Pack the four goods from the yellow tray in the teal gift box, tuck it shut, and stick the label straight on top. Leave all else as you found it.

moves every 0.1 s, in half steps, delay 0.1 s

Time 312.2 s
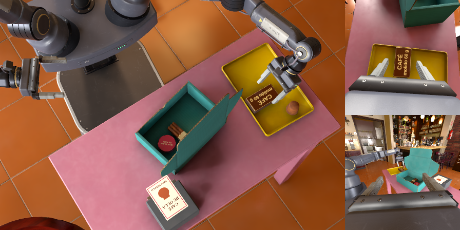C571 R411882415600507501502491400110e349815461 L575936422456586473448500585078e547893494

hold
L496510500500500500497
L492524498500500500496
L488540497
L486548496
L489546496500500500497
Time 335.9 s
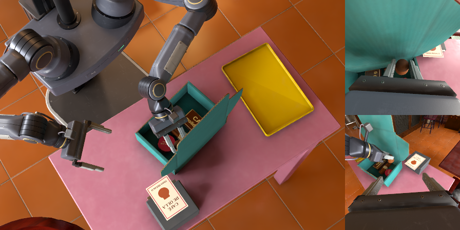C571 R443896360581557487484500401110e324889382 L500923369536571439414500449038e516870473

L502536504
L502560504
L501574503e506548490
L500574504
L500562504
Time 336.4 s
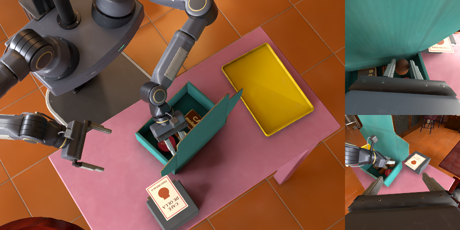C571 R443896360581557487484500401110e324889382 L500938369536571439414500449038e518879471

L501538503
L501524503
L501512503
L499504502500500500509
hold
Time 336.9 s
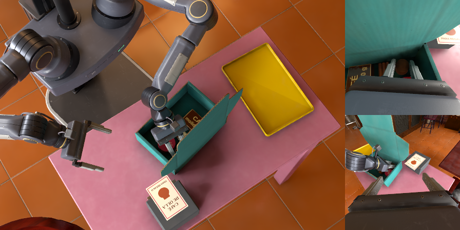C571 R443896360581557487484500401110e324889382 L500945369536571439414500449038e518883470

hold
hold
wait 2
L500482504
L500462504
L497436510500502500500
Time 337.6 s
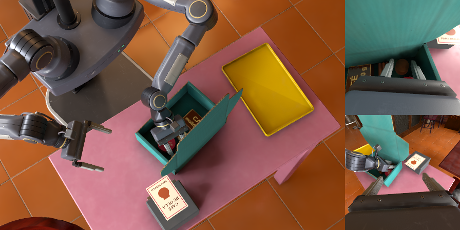C571 R443896360581557487484500401110e324889382 L500942369536571439414500449047e518881470

L495420520500504500493
L512426539502514501500
R501498503500498500460 L535440555503526499500e538466585
R511496497499494502460 L552458565503534499500e545478605
R519496491497486505460 L556464570504538500500e540482614
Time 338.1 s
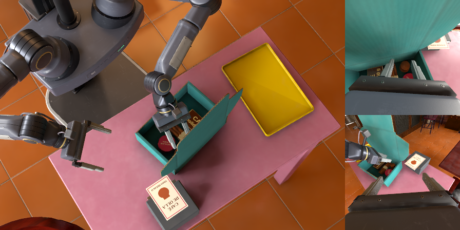C571 R443896360581557488485500401110e325890381 L504926377528571436408501461040e524870487

R531494483496478507500 L558464571504538500500e531486613
R539492477497470510500 L560462572505538499500e524494609
R543490474496468511460 L557464573504540498500e518506599
R543490474496468511460 L559464574503540499500e517522593
R543490474496468511500 L559464574503540499500e514536583
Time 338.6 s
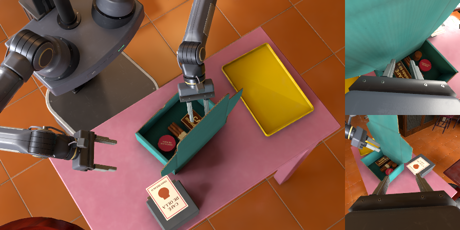C571 R452894354577563504508497400070e341889371 L519917395507574433400503494040e530870514

R541490473496466511500 L557464573505540499500e511542564
R541490473494468510500 L554464574505540499500
R541490473494468510500 L556462575505540499500
R540492472497468510500 L556466575505540499500
R540494472497468510500 L556466570505540499500
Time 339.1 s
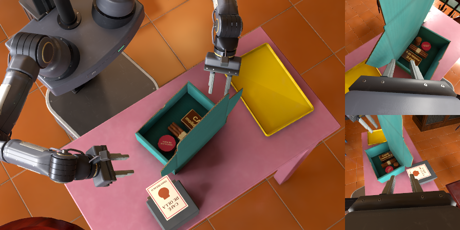C571 R464892346567571523537495407040e364885363 L534907414485576437404503527040e531878528

R542498476496468511500 L559464558505540499500
R545502482494468510500 L555464537505540499500
R545508487494468510500 L550466502505538499500
R543514490494470510500 L546466469504536498500
R535514492497476510500 L538472455504532498500
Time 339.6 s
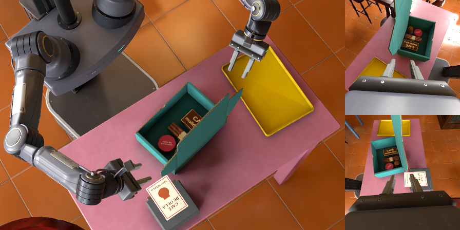C571 R475893341551577538563497422040e392879364 L549898423465579449419502558040e532877514

R525510496499482506500 L526478460504524498500
R513504501498488503500 L512486475503514499500
hold
hold
hold
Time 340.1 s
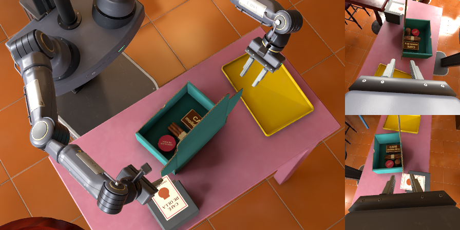C571 R480895340542580543572499431040e403876367 L554895416458579456429501570040e528874497

hold
hold
L496500500
R496500502
L496500500
hold
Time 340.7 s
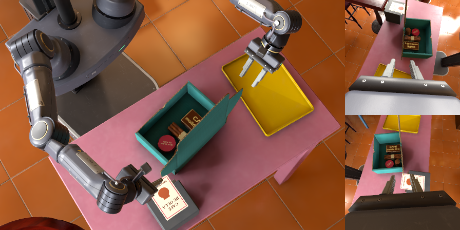C571 R480895340542580542572499430040e403876367 L554895416459580456428502570040e528874497

hold
hold
R504506509 L490506497
R510514515 L485514489
R519524523 L479524481
R526530527500500500460 L475530476500500500460
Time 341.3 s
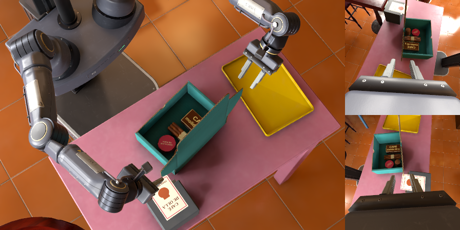C571 R482897342542580542572499430040e402878366 L552897414459580456428502570040e529876497

R524528526 L475528476
R517520519 L482520483
R507510511 L488510493
hold
R498498503
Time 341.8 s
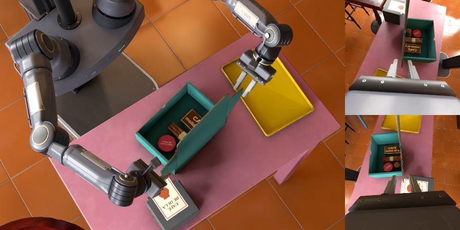C571 R486903346542580542572499430020e402882366 L548903409459580456428502570011e530879497

hold
hold
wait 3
L500496504
hold
hold
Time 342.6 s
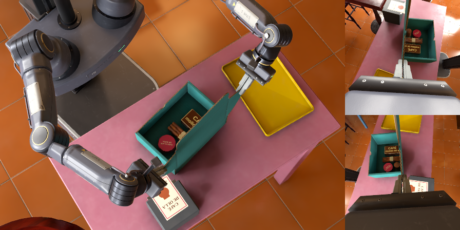C571 R486903346542580542572499430002e402882366 L548902409459580456428502570002e530879497

hold
R494498503498508499500 L494498506500492500500
R490498508499518497500 L492498509500482500500
R486498512499528497500 L486498512498472499500
R484498516499536497500 L482498515498464499500
R483498520499540497500 L479498516498460499500
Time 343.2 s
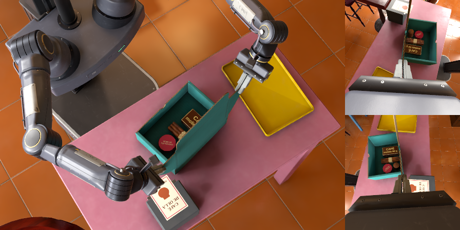C571 R485903348549580535561498421002e390884363 L546902410466579450419503559002e532879509

R485498521499540497500 L479498516498460499500
R488498521499542497500 L479498513498458499500
R488500521499542497500e444502500 L477500512497458501500
R490500522499540497500e452496502 L478500510497460501500e494478543
R491500523500538496500 L479500508497460501500e491476534
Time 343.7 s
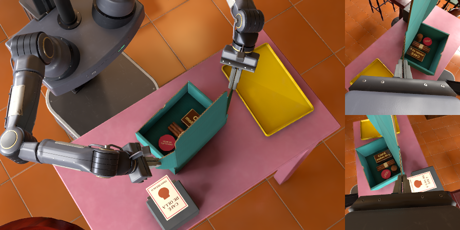C571 R482903353560579515530496405002e374884362 L541903413487578439404504527002e531874525

R494500522499540497500 L477500507497460501500e487464527
R494500522499540497500 L475500506497460501500e483454520
R494500522499540495500 L476500505497460501500
R496500523499538495500 L476502505497462501500
R496502526497538494500 L476504505496460500500
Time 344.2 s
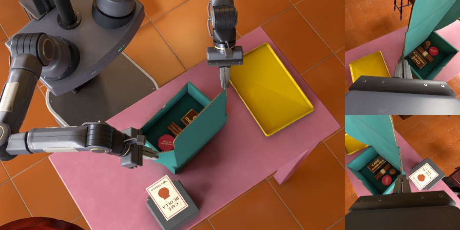C571 R481904358564576493495495400002e367876364 L535903414509576435400505492002e526863531

R495504527496540491500 L474504505494460499500
R495504527497540489500 L472504504492460498500
R496504526497538489500e509470508 L473506503492462498500e478456478
R499504525497538489500e523478504 L477506500491460499500e486470469
R501506526497538489500 L477508500491460499500e492480463
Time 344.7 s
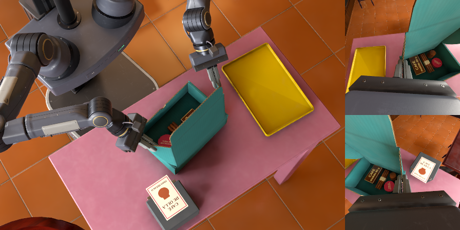C571 R480905365563571469461495408002e367867367 L529904415533570437409506459002e520849527

R499508525496536486500 L476510502488464497500
R496512526494536483500 L472514504484466495500
R494516526492534479500 L471516506481466493500
R493520528488530477500 L472520509477470491500
R487526527483522474500 L474526513474476485500
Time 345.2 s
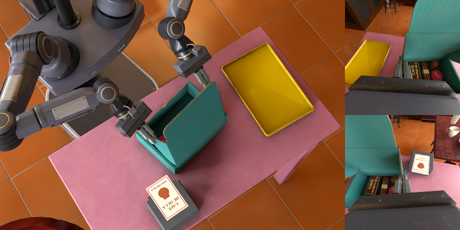C571 R480908371560559446434498425002e377866367 L522907415556559441426502432002e520849516

R483532525479514472500e534546485 L475532518472486481500
R480536523478508471500e529562482 L477536519474492478500
R479538520475504471500 L482538519474496478500
R481540517474502473500 L483540518473498475500
R482542515472502472500 L484542519474498473500
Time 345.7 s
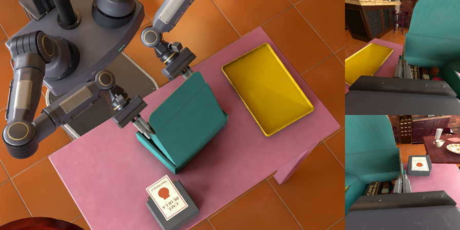C571 R476916377567530432428502430002e385880363 L516916419570529435432498427002e526864502

R484542511474500473500 L488542516474500473500
R485544510473498475500 L492542514476500474500
R489536507477498480500 L494536510480500479500
R493528505484500484500 L496526507486500485500
R496514502492500490500 L497512505493500491500
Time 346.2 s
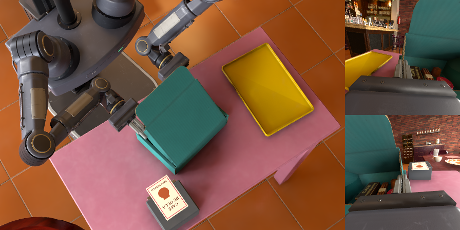C571 R472927380571499430430501429002e391896362 L514926422572499431431498428002e528882490

L500504504
hold
hold
R498500499501500498514
hold
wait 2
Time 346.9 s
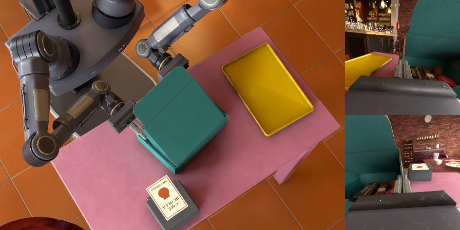C571 R472928380571496430430501429002e391897362 L513928422572495431430499428002e528884489

hold
L499500502
R498498503
R489498515502494504500
R478496526505486507500
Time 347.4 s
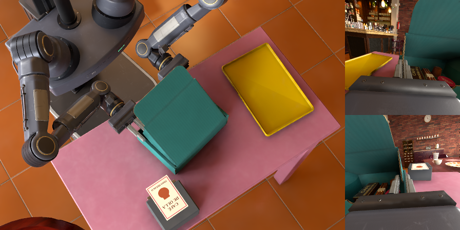C571 R471928381572497431431501428016e390897362 L514928422572496431431499428002e528884489

R464484530509480512500
R454470527511476516484
R454446508512480519500e390374514
R460426486513484521500e357354542
R471412478514488524500e352346571
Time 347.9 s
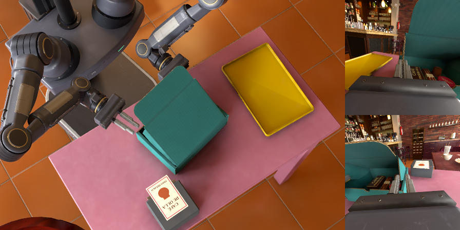C571 R461918383582514444444500417009e367873365 L514928422572495431431499428002e528884489

R481408484513488526500e372346599
R503408499514488527500e423334624
R524414514513488526500
R545424534513488526500
R556442547513490526500
